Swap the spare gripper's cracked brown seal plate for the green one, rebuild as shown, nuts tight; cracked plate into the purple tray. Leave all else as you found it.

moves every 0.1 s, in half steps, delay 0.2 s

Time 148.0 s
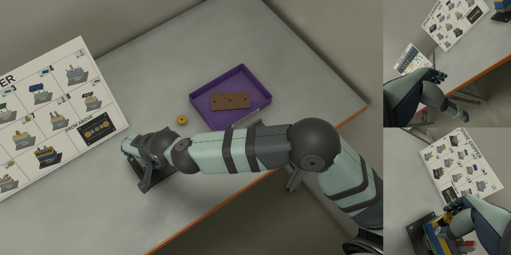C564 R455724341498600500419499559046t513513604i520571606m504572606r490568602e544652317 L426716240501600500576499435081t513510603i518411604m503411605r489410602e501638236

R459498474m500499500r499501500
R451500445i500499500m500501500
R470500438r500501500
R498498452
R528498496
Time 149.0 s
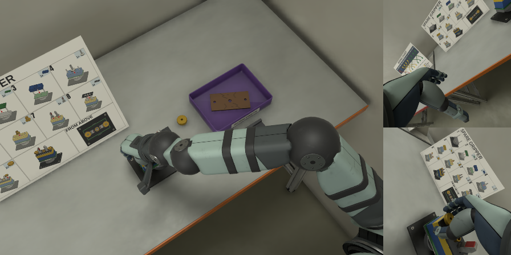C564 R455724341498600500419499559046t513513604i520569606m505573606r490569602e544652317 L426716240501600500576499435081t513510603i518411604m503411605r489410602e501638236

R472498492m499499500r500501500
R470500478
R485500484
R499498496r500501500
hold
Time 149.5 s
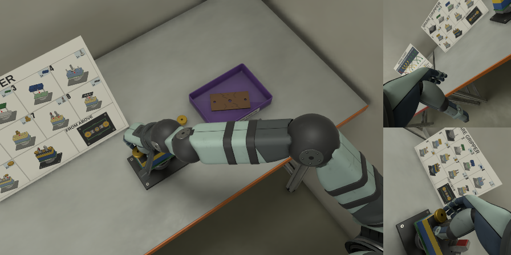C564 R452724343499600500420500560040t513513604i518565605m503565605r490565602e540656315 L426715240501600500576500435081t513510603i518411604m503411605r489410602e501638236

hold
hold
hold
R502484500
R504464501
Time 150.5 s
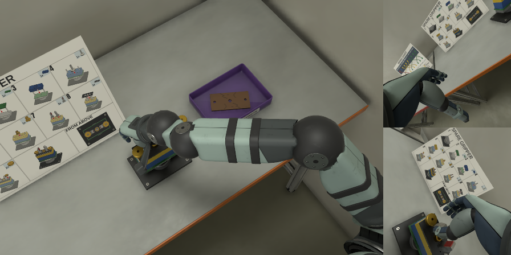C564 R455711347499600500420499560040t513513604i518565605m503566605r490566602e545651315 L427715240501600500576500435081t513510603i518411604m503411605r489410602e501638236

R560522584
R554554570
R546582558
R536596545
R528602538e502546550
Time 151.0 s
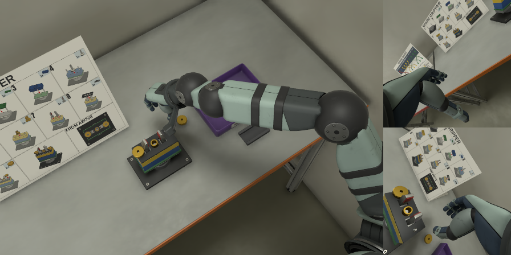C564 R470718368499600500420499560040t513513604i518565605m503566605r490566602e555653329 L427715240501600500576500435081t513510603i518411604m503411605r489410602e501638236

R526600534
R525592528
R519568519
R512542510
R505520503
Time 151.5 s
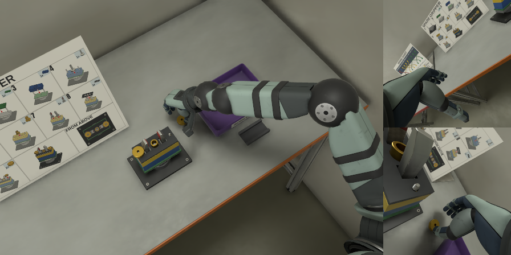C564 R477745379499600500420500560040t513513604i518565605m503566605r490566602e555664339 L427715240501600500576500435081t513510603i518411604m503411605r489410602e501638236

hold
hold
hold
hold
hold
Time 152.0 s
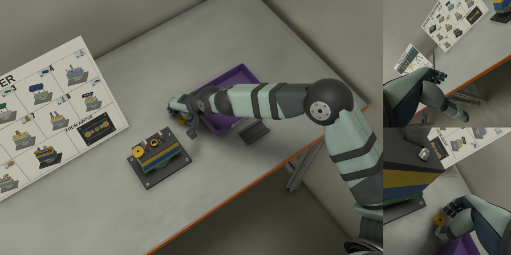C564 R477749380499600500420499560040t513513604i518565605m503566605r490566602e554665340 L427715240501600500576500435081t513510603i518411604m503411605r489410602e501638236

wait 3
R502506498
R502514498
R502518500
R502516500
R502510500
hold
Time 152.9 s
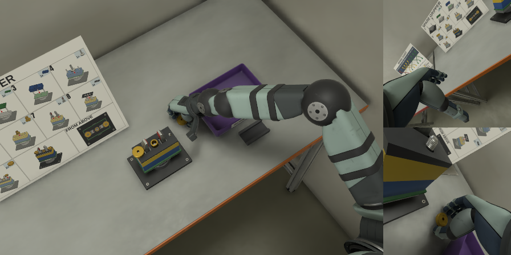C564 R477752380499600500420499560040t513513604i518565605m503566605r490566602e554667341 L427715240501600500576500435081t513510603i518411604m503411605r489410602e501638236

R502498498
Rt500502500i500498500m500498500r500498500
Rt500505500i500495500m500494500r500495500
Rt500508500i500492500m500491500r500492500
Ri500495500m500494500r500495500
Rt500503500i500495500m500494500r500495500
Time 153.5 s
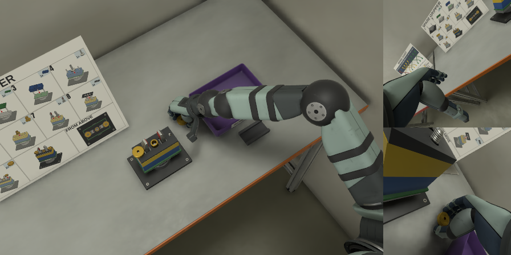C564 R477753380499600500420499560030t513518604i518561605m503560606r490561602e553667341 L427715240501600500576500435081t513510603i518411604m503411605r489410602e501638236

Rt500499500i500499500m501499499r500495500
Rt500504499i500497499m501498499r500494500
Rt501509498i500496499m500498499
Rt501511498i500495499m500497499
Rt500508498i500496499
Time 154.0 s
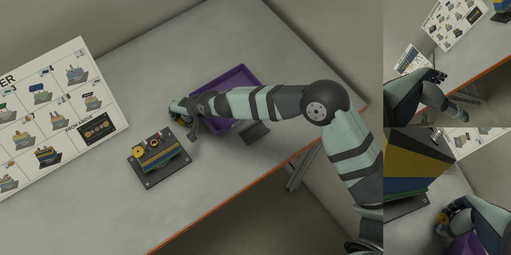C564 R477753380499600500420499560025t513520604i518557605m503558605r490553602e553667341 L427715240501600500576500435081t513510603i518411604m503411605r489410602e501638236

Rt500506499m500496499r500499500
hold
hold
R502484498
R501466494500502500500
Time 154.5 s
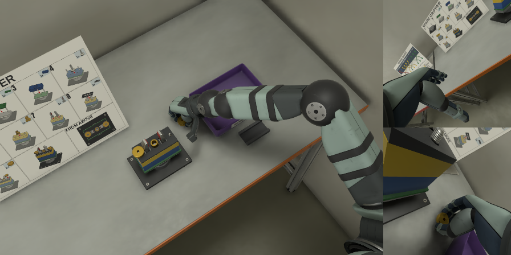C564 R477753380499600500420499560024t513520604i518556605m503557605r490552602e553667341 L427715240501600500576500435081t513510603i518411604m503411605r489410602e501638236

R497440484500508500500
R494418473500512500500
R493404467500514500500
R492396463500516500500t500508498i499496499
R489400455502520500500t500510498i499495499
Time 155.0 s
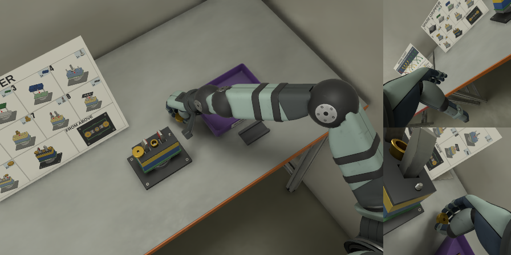C564 R476736375499600500425499566024t513520604i518556605m503557605r490552602e555657334 L427715240501600500576500435081t513510603i518411604m503411605r489410602e501638236

R488412447502526500500t501511498
R485434442500528500500i500494499m501496499
R484460440500528500500i500493499m501495499r500499500
R488496451500522498500
R495522470500514498500
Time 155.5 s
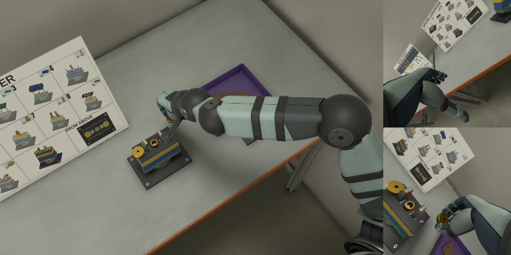C564 R472715360499600501443499582023t513521604i518557605m503557606r490551602e552648318 L427715240501600500576500435081t513510603i518411604m503411605r489410602e501638236

R500524488500508500500
R502516498
R504510499
R504508499
Rt500507498i500496498m500496498
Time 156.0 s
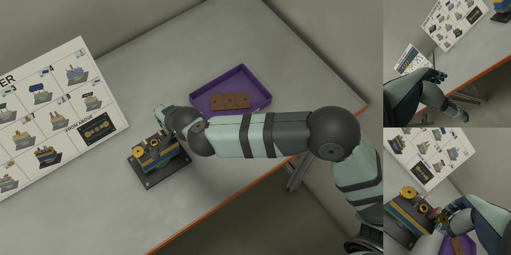C564 R471720356499600501449499586023t513521604i518556606m503557606r490551602e548649316 L427715240501600500576500435081t513510603i518411604m503411605r489410602e501638236

R502500500
Ri500496499
Rm500497499
hold
hold
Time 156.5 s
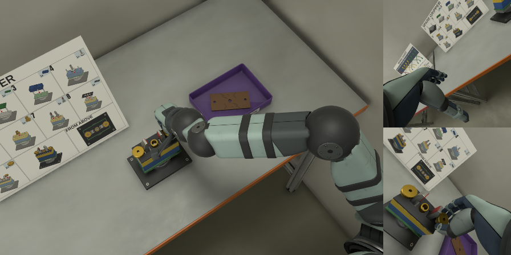C564 R471721356499600501449499586024t513520604i518556605m503557605r490551602e548649316 L427715240501600500576500435081t513510603i518411604m503411605r489410602e501638236

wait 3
R504498499
hold
hold
R502502498
R499506496
R499508496
R502508500
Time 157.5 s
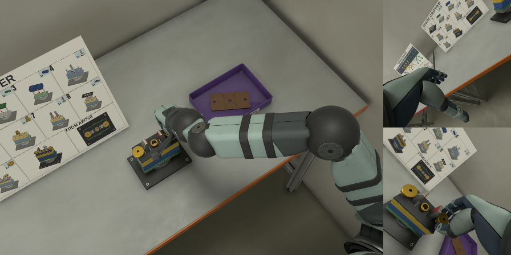C564 R471722356499600501449499586024t513520604i518556605m503557605r490551602e548650317 L427715240501600500576500435081t513510603i518411604m503411605r489410602e501638236

R504506499
R504504499
R504502499500504500500
R502500500500510500500
R502500500500522500500
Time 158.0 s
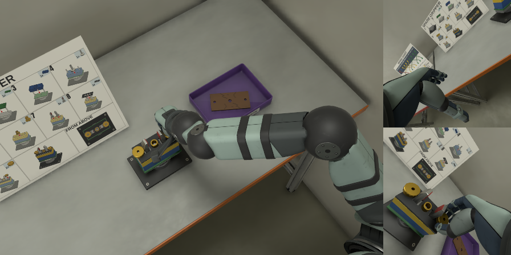C564 R471723356499600501450499587024t513520604i518556605m503557605r490551602e547650317 L427715240501600500576500435081t513510603i518411604m503411605r489410602e501638236

R502500500500534500500
R502500502500540500500
R502498502500538500500
R502500500500524500500
hold
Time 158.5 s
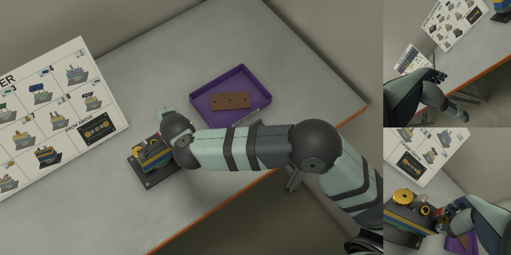C564 R471723356499600500477499597024t512520604i518556605m503557605r490551602e539654311 L426715240501600500576500435081t513510603i518411604m503411605r489410602e501638236

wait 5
Rt501504500i499498500m500498500
Rt500499500i500499500m500499500
Ri500501500m500501500r500501500
hold
Rt500499500i500501500m500501500r500502500
Ri500502500m500502500r500502500
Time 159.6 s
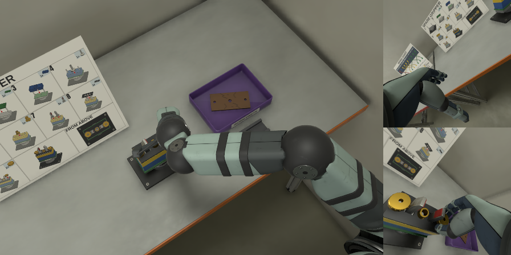C564 R471723356499600501481499598027t512519604i518557606m503559606r490552602e538655310 L427715240501600500576500435081t513510603i518411604m503411605r489410602e501638236

Rt500496500i500504500m500504500r500504500
Rt500497500
Rt501499500i500503500r500506500
Rr500508500
R493498497t501498501i499503500m500502500r500508500
R476498490i499504500m500503500r500507500
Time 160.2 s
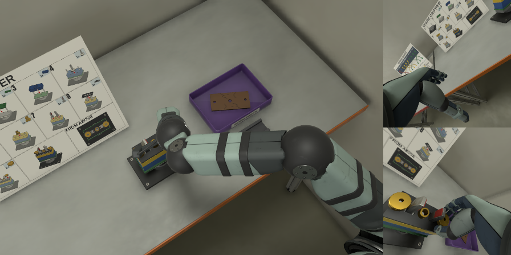C564 R471724356499600500481499598034t512516604i518562606m503563606r490559602e538655310 L427715240501600500576500435081t513510603i518411604m503411605r489410602e501638236

R466500477t500497500
R466500467
R494500473
R540498494
R570496509r499496500e548462537
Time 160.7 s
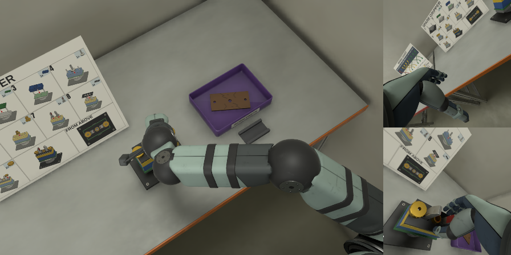C564 R464724350499600501481499598040t512513604i517566606m503565606r490570602e533659306 L426716240501600500576500435081t513510603i518411604m503411605r489410602e501638236

R585498513m500500499r499491500
R563498512m499492498r499493499
R519498517i499492499r500499500
R470500517m500499500
R434504502i500499500
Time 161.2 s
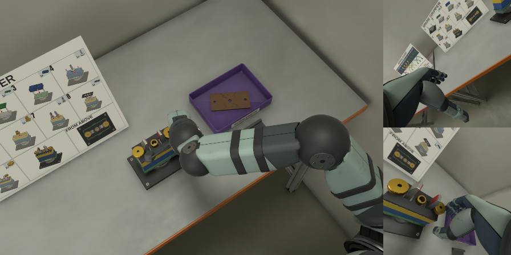C564 R477723355499600501481499598041t512513604i518566605m503565605r489565602e543651313 L427715240500600500576500435081t513510603i518411604m503411605r489410602e501638236

R432502482
R452498465
R493496471
R541496493
R571498511
